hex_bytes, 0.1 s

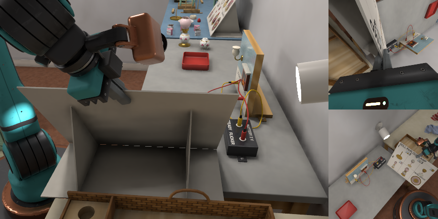R -78 268 462, 41 80 44, 5 -50 86, 3. Camera 515, 0 54 84, 100 0 0

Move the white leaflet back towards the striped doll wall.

81488F8107C9860769FFF
